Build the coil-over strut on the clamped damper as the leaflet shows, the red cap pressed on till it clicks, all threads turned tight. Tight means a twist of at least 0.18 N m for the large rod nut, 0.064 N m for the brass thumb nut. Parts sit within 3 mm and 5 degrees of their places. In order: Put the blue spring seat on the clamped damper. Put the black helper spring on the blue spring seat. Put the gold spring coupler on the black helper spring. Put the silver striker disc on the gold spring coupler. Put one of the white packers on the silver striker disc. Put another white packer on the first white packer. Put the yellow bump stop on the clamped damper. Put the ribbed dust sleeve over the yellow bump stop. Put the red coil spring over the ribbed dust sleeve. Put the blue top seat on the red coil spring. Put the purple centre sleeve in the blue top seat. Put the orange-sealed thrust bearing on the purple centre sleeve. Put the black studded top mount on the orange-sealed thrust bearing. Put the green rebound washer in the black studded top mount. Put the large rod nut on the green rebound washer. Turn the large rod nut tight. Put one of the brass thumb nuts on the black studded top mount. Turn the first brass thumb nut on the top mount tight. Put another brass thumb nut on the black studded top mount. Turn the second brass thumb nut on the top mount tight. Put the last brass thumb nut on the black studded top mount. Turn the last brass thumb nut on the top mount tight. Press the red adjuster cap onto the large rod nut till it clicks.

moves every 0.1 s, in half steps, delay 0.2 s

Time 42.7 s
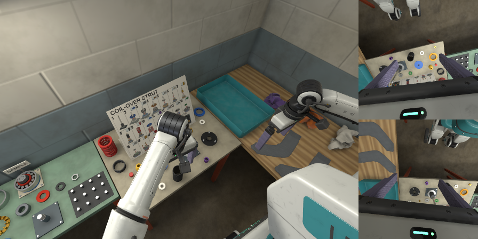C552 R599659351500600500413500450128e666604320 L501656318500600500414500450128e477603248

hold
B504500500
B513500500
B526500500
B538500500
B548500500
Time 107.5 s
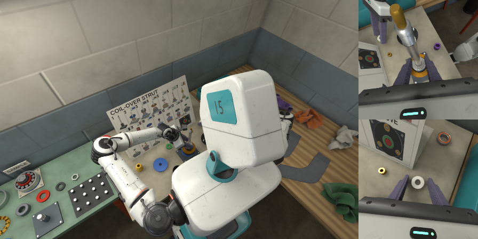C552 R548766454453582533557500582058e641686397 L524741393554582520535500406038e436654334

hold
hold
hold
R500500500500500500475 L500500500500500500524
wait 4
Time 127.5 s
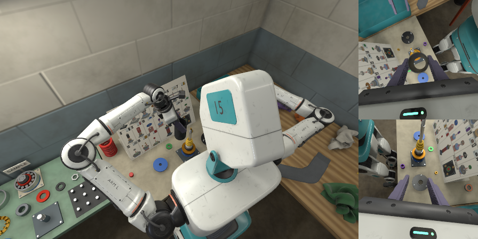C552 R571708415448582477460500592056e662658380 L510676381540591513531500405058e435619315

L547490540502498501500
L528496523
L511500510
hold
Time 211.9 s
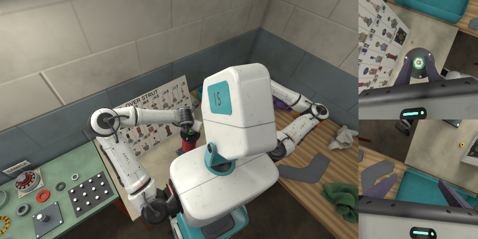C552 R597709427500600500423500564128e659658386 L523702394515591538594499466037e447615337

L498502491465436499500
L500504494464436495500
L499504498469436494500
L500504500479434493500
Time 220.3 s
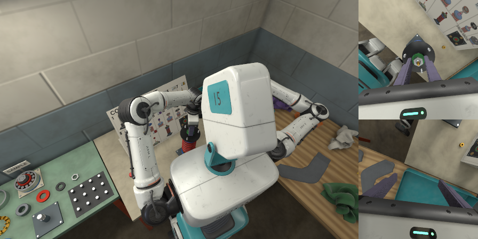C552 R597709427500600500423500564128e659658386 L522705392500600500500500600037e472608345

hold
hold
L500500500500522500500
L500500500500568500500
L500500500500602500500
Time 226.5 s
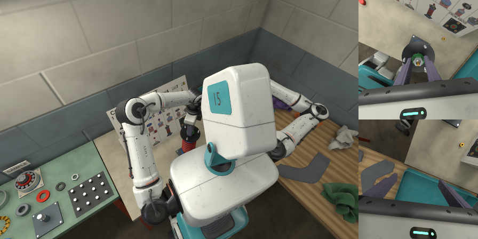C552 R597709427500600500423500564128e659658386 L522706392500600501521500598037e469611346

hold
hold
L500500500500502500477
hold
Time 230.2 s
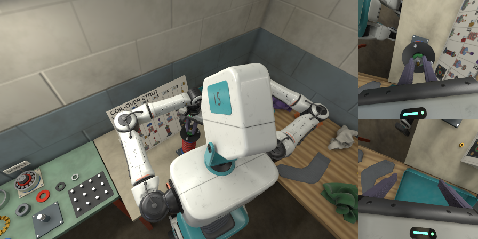C552 R597709427500600500423500564128e659658386 L522706392500600500413500550025e456644358

hold
hold
hold
L500500500500494500500
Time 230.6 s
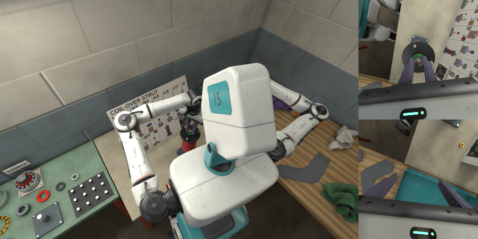C552 R597709427500600500423500564128e659658386 L522706392500600500414500550036e456644358

L500502500500456500500
L500502500500412500500
L500500500500390500500
L500500500500384500500
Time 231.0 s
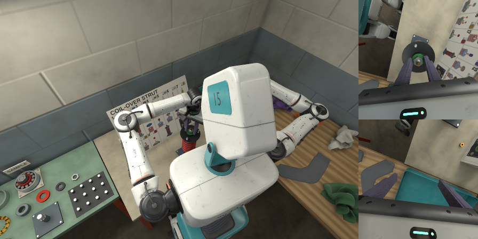C552 R597709427500600500423500564128e659658386 L522706392500600500407499538037e456643358

L500500500500384500500e501478494
L500500498500384500500
L500500498500384500500
L500500500500384498500
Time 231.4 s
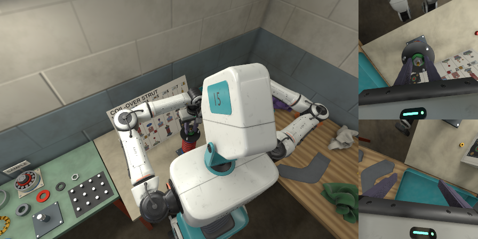C552 R597709427500600500423500564128e659658386 L522706392499600500410499456037e456640357

L500500502500384498500e502476492
L500500500500384500500
L500498500500384500500
L502498500500386500500
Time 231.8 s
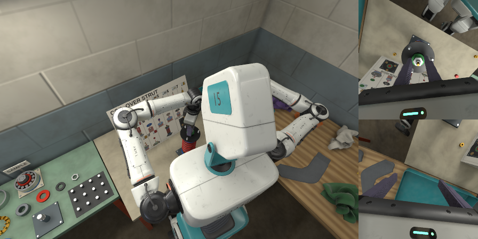C552 R597709427500600500423500564128e659658386 L522706392500600500477500403037e456635356

L500500500500386500500
L500500500500384500500e509470490
L500500500500384500500
L500500500500384500500
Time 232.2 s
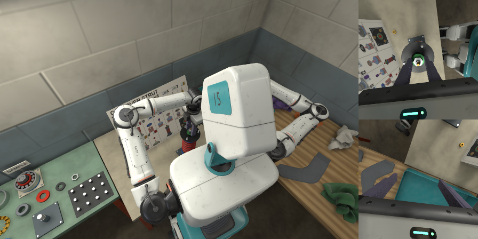C552 R597709427500600500423500564128e659658386 L522706392500600500559500419037e458630354

L500500500500384500500
L500500500500384500500e516464486
L500500500500386500500
L500500500500386500500
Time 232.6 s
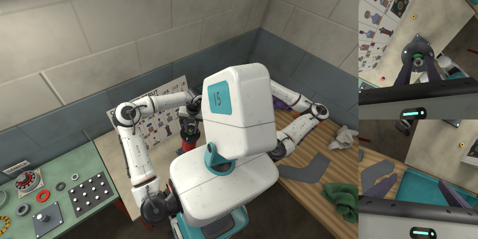C552 R597709427500600500423500564128e659658386 L522706392500600500600500494037e460623352

L500500500500384500500
L500500500500384500500
L500500498500384500500
L500500500500390502500
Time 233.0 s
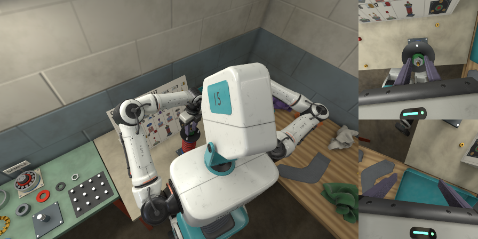C552 R597709427500600500423500564128e659658386 L522706392500600500569500573037e465616349

L500498500500428502500
hold
hold
hold
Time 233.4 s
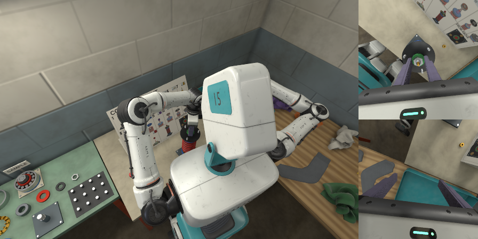C552 R597709427500600500423500564128e659658386 L522706392500600500502500600037e470610346

L500500500500500500477
hold
hold
hold
hold
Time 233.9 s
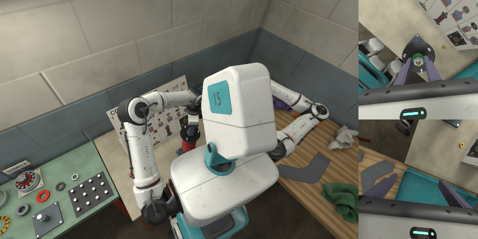C552 R597709427500600500423500564128e659658386 L522706392500600500500500600037e470610346

hold
L500500500500522500500
L500500500500568500500
L500502500500602498500
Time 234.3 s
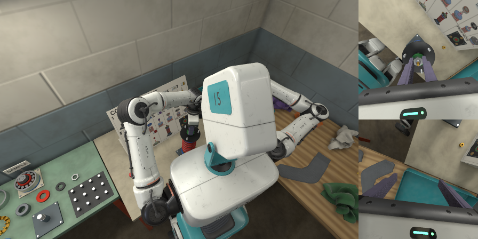C552 R597709427500600500423500564128e659658386 L522706392499600500502500600025e470610346

L500500500500614498500
L500500500500616500500e478530515
L500500500500616500500
L500500500500616500500
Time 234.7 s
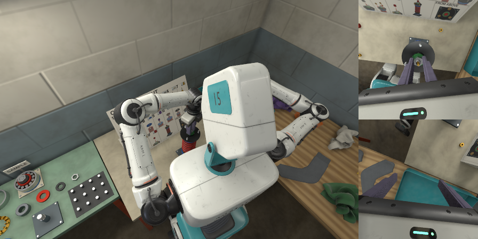C552 R597709427500600500423500564128e659658386 L522706392500600501569500572025e465616349

L500500500498616500500
L500500500498616500500
L500500500500616500500
L500500500500616500500e490526508
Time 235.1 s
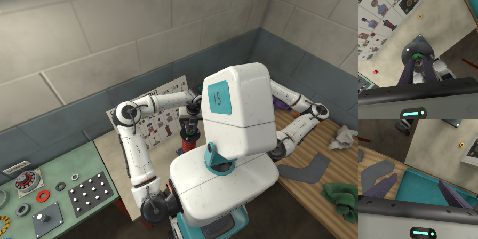C552 R597709427500600500423500564128e659658386 L522706392500600500600500493025e461623352

L500500500500616500500
L500500500500616500500
L500500500500616500500
L500500500500616500500
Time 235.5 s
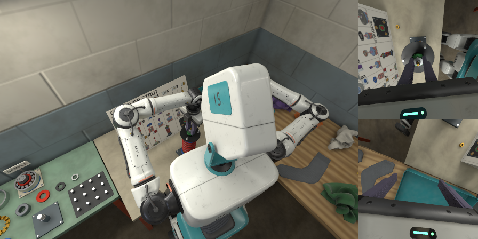C552 R597709427500600500423500564128e659658386 L522706392500600500559500419025e458629354

L500500500500616500500e496520507
L500500500500616500500
L500500500500616500500
L500500500500616500500
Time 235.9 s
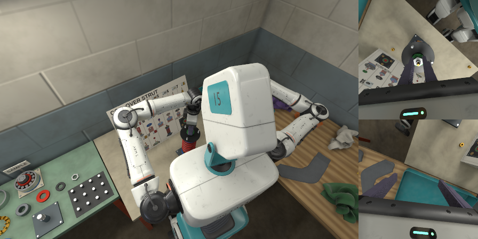C552 R597709427500600500423500564128e659658386 L522706392500600500476500403025e456635356

L500500500500616500500
L500500500500616500500
L500500500500616500500e499514504
L500500500500616500500
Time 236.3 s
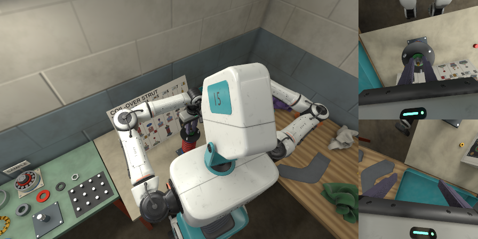C552 R597709427500600500423500564128e659658386 L522706392500600500410500456025e456640357

L500500500500616500500
L500500500500594500500
L500500500500548500500
hold
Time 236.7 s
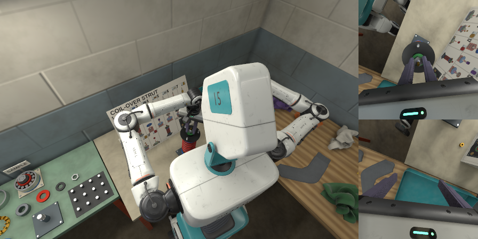C552 R597709427500600500423500564128e659658386 L522706392500600500408500539025e455644358

hold
L500500500500500500512
hold
hold
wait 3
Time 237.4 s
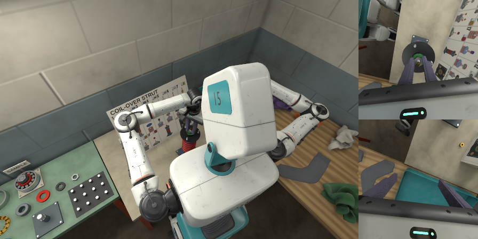C552 R597709427500600500423500564128e659658386 L522706392500600500413500550025e455645358

L500500500500494500500
L500500500500456500500
L500500500500412500500
L500500500500390500500e500478494
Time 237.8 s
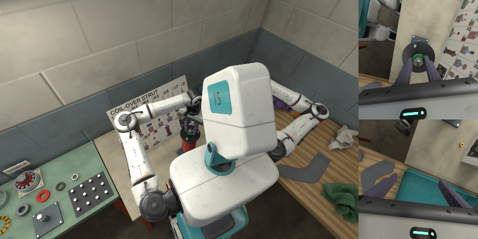C552 R597709427500600500423500564128e659658386 L522706392500600500413500548037e455645358

L500500500500386500500
L500500500500384500500
L500500500500384500500
L500500500500384500500
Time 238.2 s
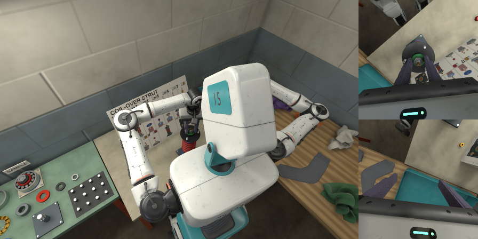C552 R597709427500600500423500564128e659658386 L522706392499600500403500476037e456641357

L500500500500384500500
L500500498500384498500e502474492
L500500500500384500500
L500500500500384500500
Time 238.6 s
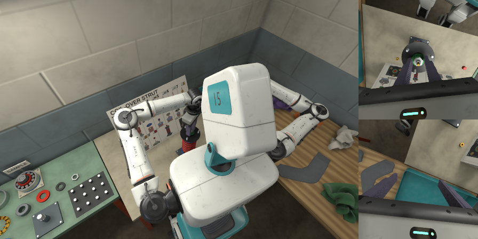C552 R597709427500600500423500564128e659658386 L522706392500600500456500410037e456637357

L502500500500386500500
L500500500500386500500
L500498500500384500500e507470489
L500500500500384500500
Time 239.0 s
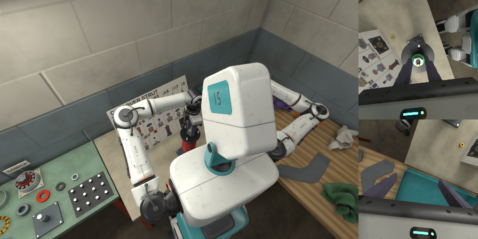C552 R597709427500600500423500564128e659658386 L522706392500600500541500409037e457632355

L500500500500384500500
L500500498500384500500
L500500500500384500500e516466486
L500500500500386500500
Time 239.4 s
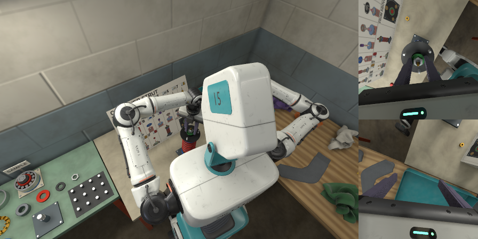C552 R597709427500600500423500564128e659658386 L522706392500600500596500473037e459626353

L500498500500386500500
L500500500500384500500
L500500500500384502500
L500500500500384502500
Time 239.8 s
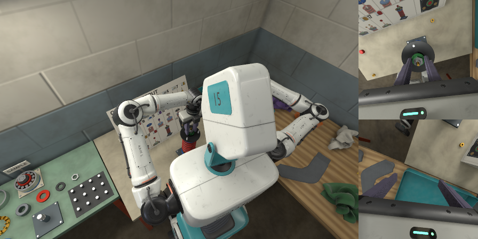C552 R597709427500600500423500564128e659658386 L522706392501600500583499556037e463619350

L500500500500390500500
L500500500500428500500
hold
L500500500500496500500
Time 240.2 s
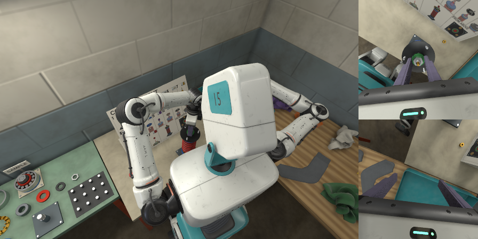C552 R597709427500600500423500564128e659658386 L522706392500600500512500599037e469612347

hold
hold
L500500500500502500477
hold
hold
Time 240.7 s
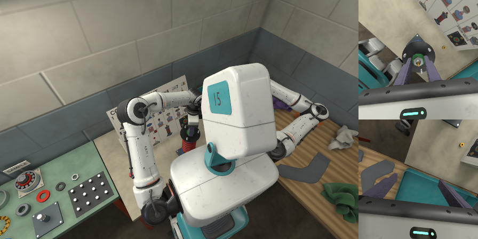C552 R597709427500600500423500564128e659658386 L522706392500600500500500600037e470611346

hold
hold
hold
L500500500500504500500
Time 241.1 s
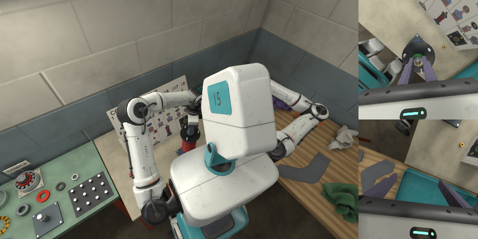C552 R597709427500600500423500564128e659658386 L522706392500600500500500600025e470611346

L500500500500542500500
L500500500500584500500
L500500500500606500500
L500500500500610500500e476528512
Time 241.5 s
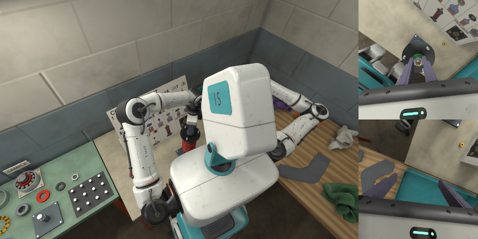C552 R597709427500600500423500564128e659658386 L522706392500600500522500598025e469612347

L500500500500610500500
L500500500500610500500
L500500500500610500500
L500500500500610500500
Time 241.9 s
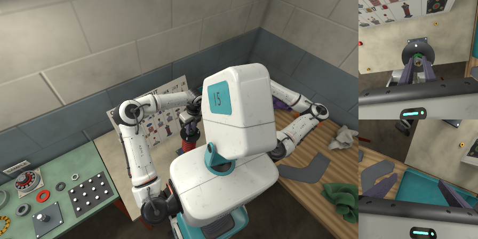C552 R597709427500600500423500564128e659658386 L522706392500600500587500550025e463618350

L500500500498610500500
L500500500498612500500e489526510
L500500500500612500500
L500500500500610500500
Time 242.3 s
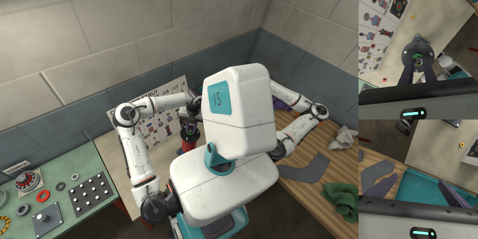C552 R597709427500600500423500564128e659658386 L522706392500600500595500470025e459626353

L500500500500610500500
L500500500500610500500
L500500500500610500500
L500500500500612500500
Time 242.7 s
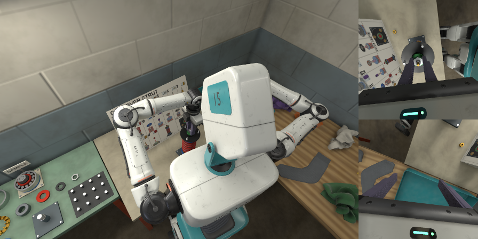C552 R597709427500600500423500564128e659658386 L522706392500600500542500409025e457631355

L500500500500612500500e499516506
L500500500500610500500
L500500500500610500500
L500500500500612500500
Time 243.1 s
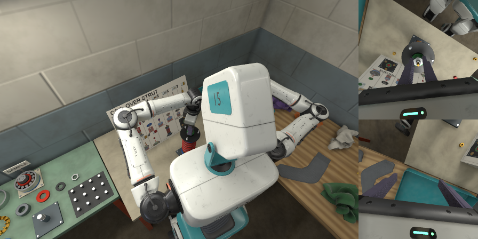C552 R597709427500600500423500564128e659658386 L522706392500600500460500408025e456636356

L500500500500612500500
L500500500500610500500
L500500500500610500500
L500500500500610500500
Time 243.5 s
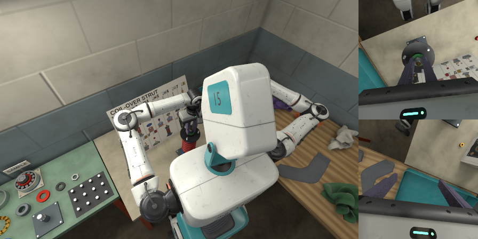C552 R597709427500600500423500564128e659658386 L522706392500600500405500468025e456641357

L500500500500598500500e500508502
L500500500500582500500
L500500500500552500500
hold
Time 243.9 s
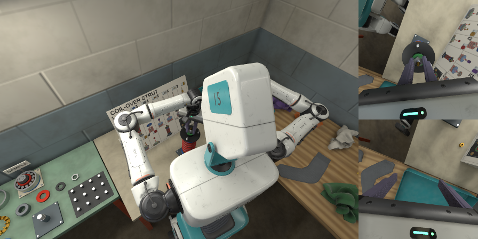C552 R597709427500600500423500564128e659658386 L522706392500600500408500540025e455644358

hold
R500500500500500500460 L500500498500506500512
R500500500500500500460
R500500500500500500460
hold
R500500500500500500460
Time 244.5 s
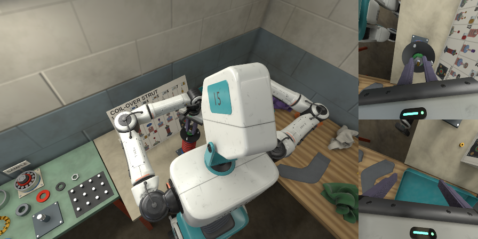C552 R597709427500600500423500564128e659658386 L522706392500600500415500552026e455645358

R500500500500500500460
R500500500500500500460
R500500500500500500460
R500500500500500500463
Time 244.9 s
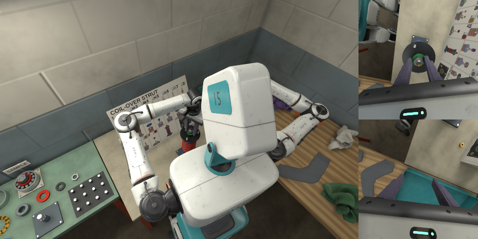C552 R597709427500600500423500564088e659658386 L522706392500600500416500554038e455645358

hold
R498500500 L500498502
R485510502500506500500 L500482500
R468522504500514500500 L498462500
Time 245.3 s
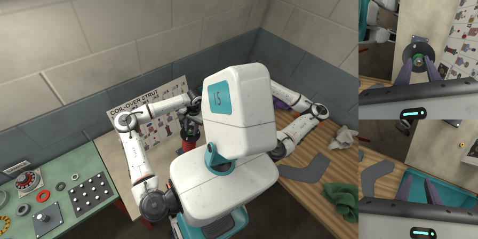C552 R597709427500600500423500564038e659658386 L522707392500600500416500554038e455645358

R447536507500522500500 L497446497500500502500
R428548508500530500500 L494440492495498503500
R417554510500532500500 L491452487493498504500
R415554511502534500500 L487470480493500504500
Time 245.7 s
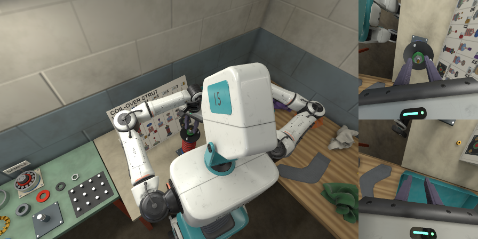C552 R591714428500600500430500571038e655658391 L522699392499600500416500554038e456641358

R413552509501534502500 L480482472492500506500
R413550509499532504500 L472490464490498508500e487478486
R413550511499532504500 L456506447485494509500e473472477
R411550510499532504500 L442520429481494510500e457488473
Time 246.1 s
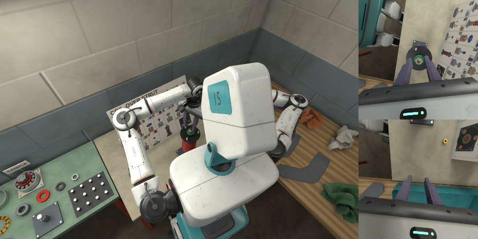C552 R572726430500600500450500587038e642660403 L519691387496600495416499554038e456637357

R413550509500530506500 L435532422481494510500
R422550507500528506500e438516525 L435542422483494510500
R443540506501522504500e452514517 L437552424485494509500
R462528505501516502500e466514510 L441558425486494507500
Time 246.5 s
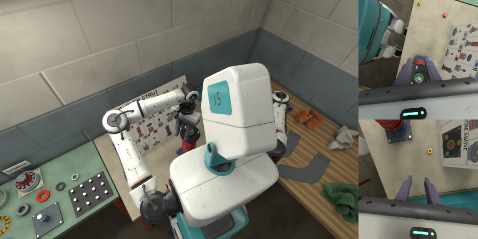C552 R553737432498600499472501596038e626665412 L507695373490598483413500550038e448635351

R475522502502512500500e473510508 L444560428488494505500
R477524500500512500500 L445562432490496506500
R467536502500520498500 L445564434491496504500
R458552502501526496500 L445566434491496504500
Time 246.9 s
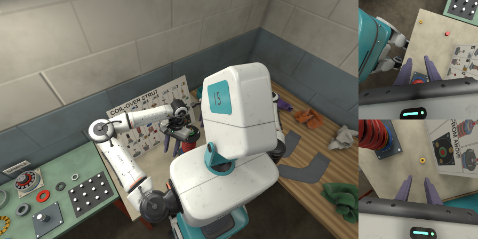C552 R543744433497600499486500599038e618667414 L494707357486595473411500546038e436642344

R463550501501524496500 L447568435493498504500e456534456
R476538498501518496500 L450570438493498504500e458534454
R488518499500510498500 L452572438e460538448
L452572438495498503500
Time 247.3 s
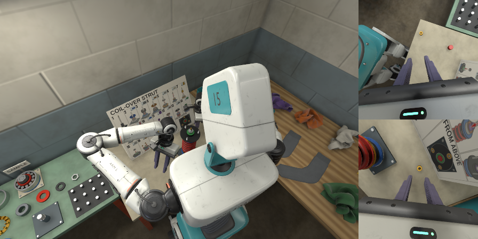C552 R535754433499600500502500600038e608672416 L482722342484593467410500544038e425650335

L451572440
L453574442498498501500
L453574442
R500500500 L456572445498500501500
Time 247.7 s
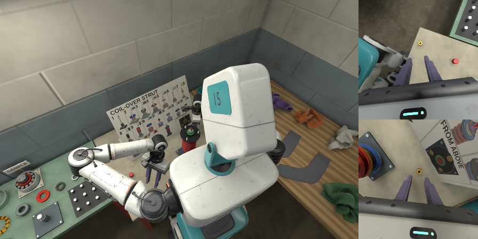C552 R534756433500600500507500600038e605673416 L472738329483591463410500543038e417659323

L468556457
L478538472
L487520486
hold
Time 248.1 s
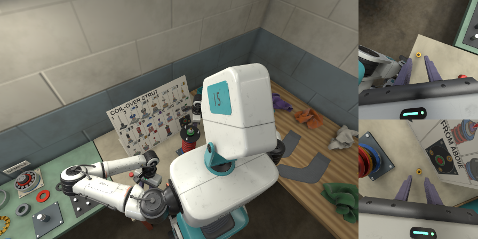C552 R534756433500600500507500600038e605673416 L463753317482590461409500542038e412667310

hold
hold
hold
R496514501
R489530501
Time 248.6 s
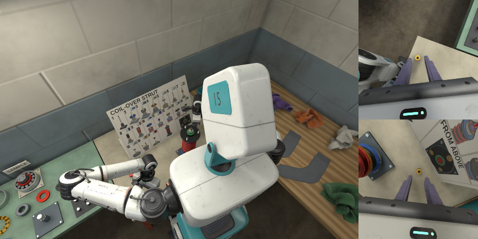C552 R534756433500600500507500600038e605673416 L461756315482590461409500542038e412668307

R489542501
R489544501
R494536500
R498524501
